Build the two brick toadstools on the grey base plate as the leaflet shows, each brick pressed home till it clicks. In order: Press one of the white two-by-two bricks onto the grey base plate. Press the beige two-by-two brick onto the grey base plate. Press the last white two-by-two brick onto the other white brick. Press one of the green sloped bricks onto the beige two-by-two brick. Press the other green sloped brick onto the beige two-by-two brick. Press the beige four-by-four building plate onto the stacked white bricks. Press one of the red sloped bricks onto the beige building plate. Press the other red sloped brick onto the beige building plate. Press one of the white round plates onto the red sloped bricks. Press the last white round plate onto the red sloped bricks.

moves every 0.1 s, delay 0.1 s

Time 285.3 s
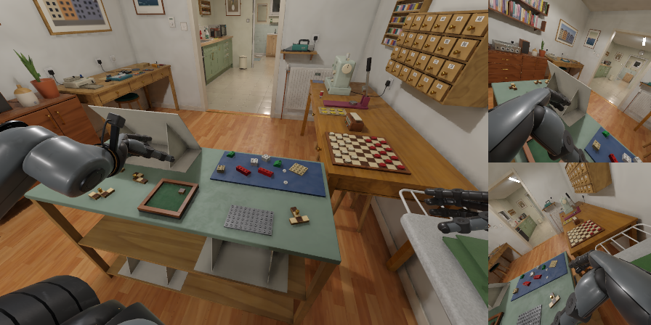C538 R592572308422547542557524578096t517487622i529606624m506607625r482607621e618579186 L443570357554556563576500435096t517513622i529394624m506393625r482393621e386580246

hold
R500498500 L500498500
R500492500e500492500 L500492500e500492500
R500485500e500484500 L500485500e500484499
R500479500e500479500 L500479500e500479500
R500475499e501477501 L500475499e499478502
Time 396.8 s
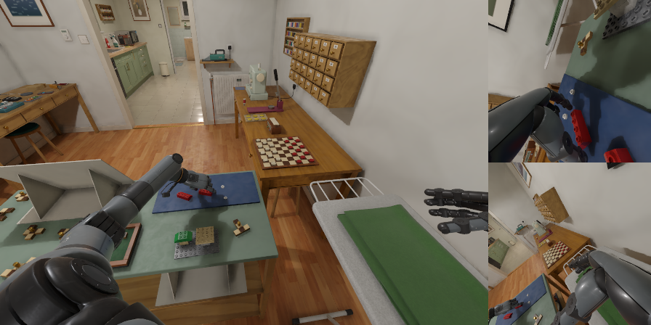C538 R592572307422547542557524578096t517487622i529606623m506607625r482607621e618579186 L454662412512587548401507513053t517501624i528407625m506456575r487460567e419597310

hold
L500500500t500499500i500501500
Lt500496500i500503500
L500500500
Lt500497500i500503500
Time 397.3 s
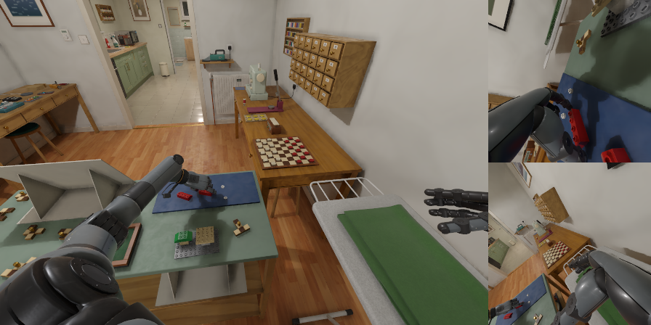C538 R592572307422547542557524578096t517487622i529606624m506607625r482607621e618579186 L455663412512587548401507513051t517500624i528408625m506456575r487460567e420597310

Lt500497500i500503500
Lt500497500
Li500503500
Lt500497500i500503500
Li500503500
Lt500498500i500503500
Lt500498500i500503500
Li500503500
Lt500497500i500504500
Lt501484499i499516498m500500497r500500498
Lt502472497i498527495r500500497
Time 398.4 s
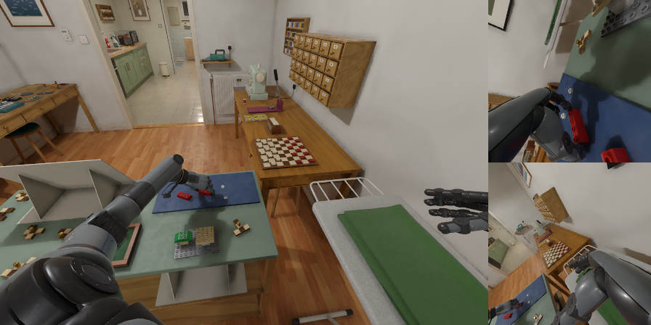C538 R592572307422547542557524578096t517487622i529606624m506607625r482607621e618579186 L455663412512587548401507513040t517493624i527416625m506456575r487460567e420597310

Lt502469495i498529494m500500497
Lt503467494i497531493m500500497r500500497
Lt505468494m500500497r500500497
Lm500500497
Lm500500497r500500497
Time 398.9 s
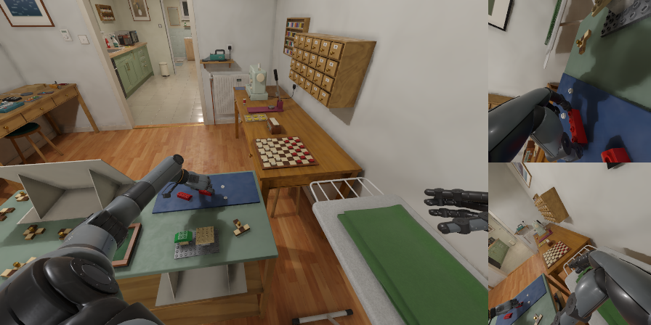C538 R592572307422547542557524578096t517487622i529606624m506607625r482607621e618579186 L455663412512587548401507513037t514490624i527418625m506456570r487460563e420597310

hold
L500498500t506469494m500500497r500500497
L500489500
L499479499500499500500m500500497r500499498
L500476494500494500500e476492487
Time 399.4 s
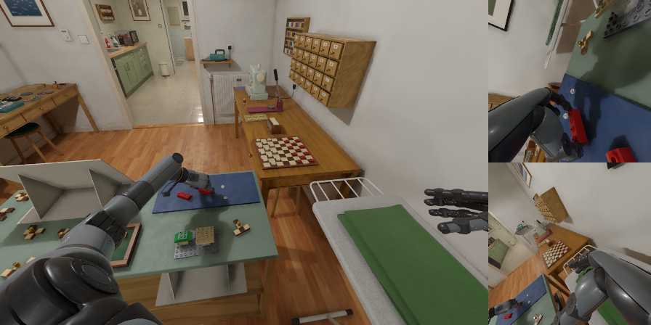C538 R592572307422547542557524578096t517487622i529606624m506607625r482607621e618579186 L455660412512587548401507513037t514490623i527418625m506456566r487460558e419597310

L501476490500488500500
L502480485500484500500t507468495m500499499r500499499
L503483483500481500500
L504488481500481500500
L504490480500481499500
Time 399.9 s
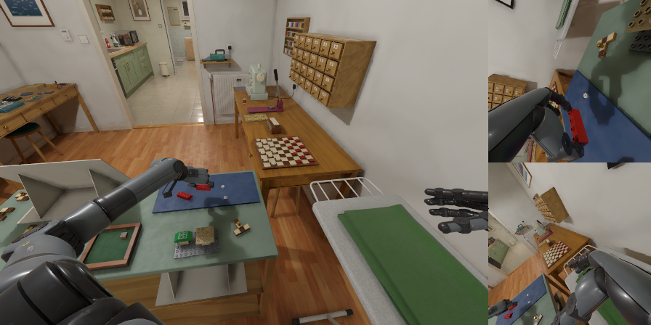C538 R592571308422547542557524578096t517487622i529606624m506607625r482607621e618579186 L455648405497587550401505486038t516490624i527418625m506455563r487458557e404591300

L505491478500481499500e489507474
L505492478500481499500
L503494479500481499500
L502495479500481500500
L503495479500480501500
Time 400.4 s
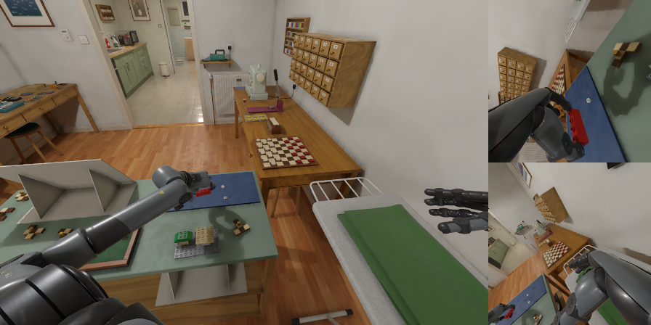C538 R592572308422547542557524578096t517487622i529606624m506607625r482607621e618579186 L457644393482587546412507452038t516490624i527418625m506455563r487458557e399596286

L503495479500480501500
L502496479500480500500
L502496479500480500500
L503497479500480501500
L503497479500481501500
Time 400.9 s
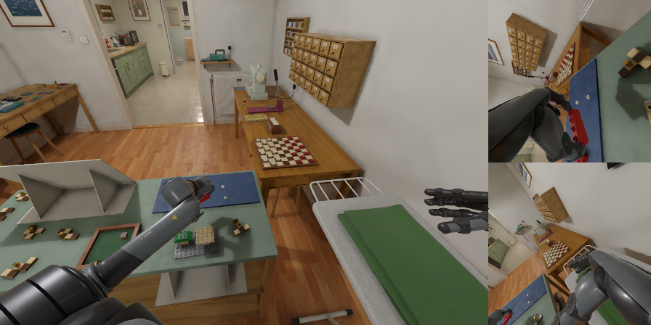C538 R592572307422547542557524578096t517487622i529606624m506607625r482607621e618579186 L458641381466587537436508424038t516490624i527418625m506455563r487458557e407611273

L503496479499481501500
L503497478499481501500
L503497479499480501500
L503497479499480500500
L503497479499481500500
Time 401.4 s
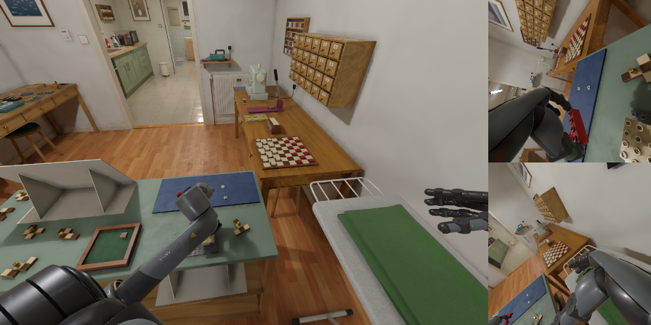C538 R592572307422547542557524578096t517487622i529606624m506607625r482607621e618579186 L459639369455587522468508406038t516490624i527418625m506455563r487458557e418619267

L503498478499481501500
L503500478499481501500
L503502479499481501500
L503505480499481501500
L503508481498481501500
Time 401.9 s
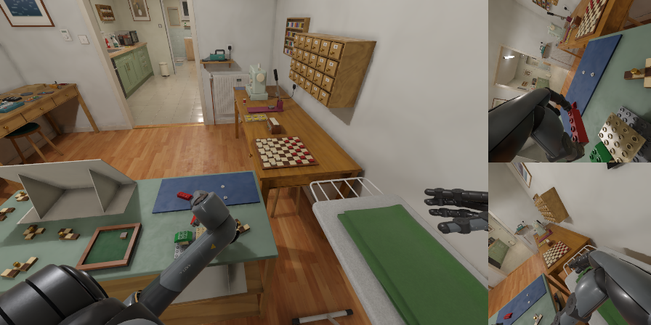C538 R592572307422547542557524578096t517487622i529606624m506607625r482607621e618579186 L460638357450587505503508400038t516490624i527418625m506455563r487458557e428625265

L502512484498483500500
L502516489499486500500
L501519494499491501500
L500519498
L500512500
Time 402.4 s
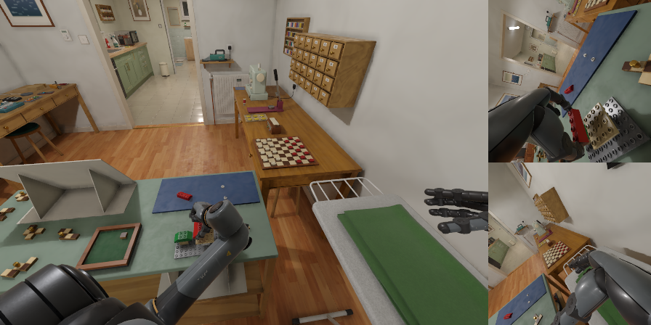C538 R592572307422547542557524578096t517487622i529606624m506607625r482607621e618579186 L461646350450586492528507404038t516490624i527418625m506455563r487458557e437627263

hold
hold
hold
L501504499501500500500
L501509499
L501510499501499500500
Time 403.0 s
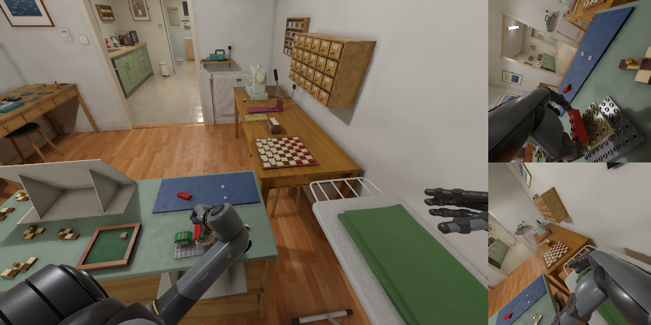C538 R592572307422547542557524578096t517487622i529606624m506607625r482607621e618579186 L461649350450586492528507404038t516490624i527418625m506455563r487458557e437627261

L501508500
L499504500e496499501
Lt507468494r500499500
L499502499
L501502498
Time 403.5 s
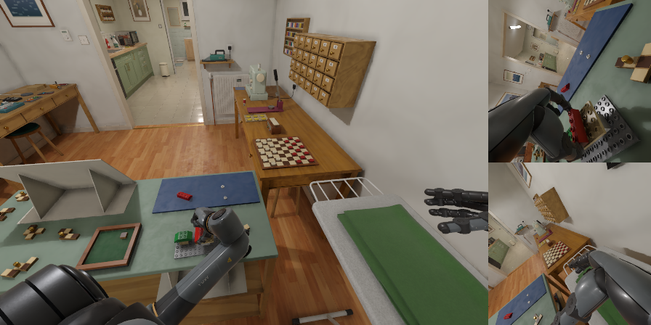C537 R592572308422547542557524578096t517487622i529606624m506607625r482607621e618579186 L461651350450586493529509405038t516490624i527418625m506455563r487458557e436627261

L502502499
L502502501
L501502503
L499502503
L497502501
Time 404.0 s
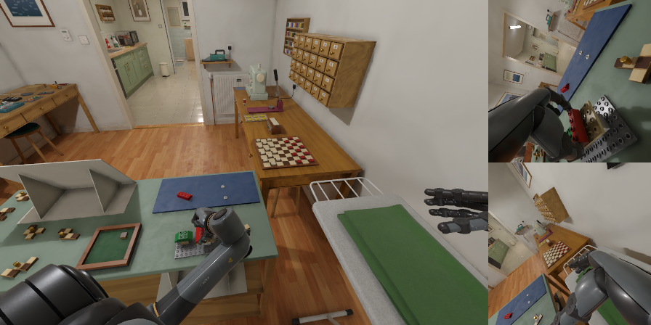C537 R592572308422547542557524578096t517487622i529606623m506607625r482607621e618579186 L461652350450586493529509405038t516490624i527418625m506455563r486457557e436627262

L497502500
L498502499
L500504499
L500506499
L500508499
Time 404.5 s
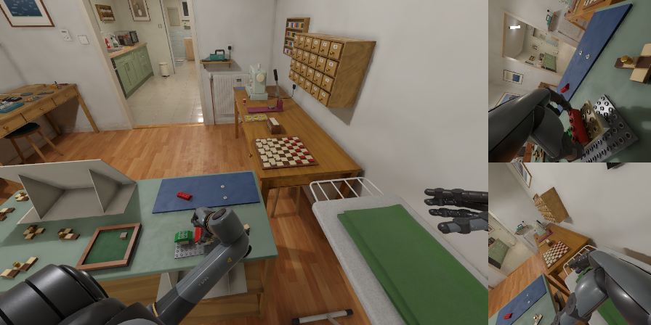C537 R592572308422547542557524578096t517487622i529606624m506607625r482607621e618579186 L461652350450586493528509405038t516490624i527418625m506455563r486457557e436627261

L500509499
L500509499
hold
hold
L499506499
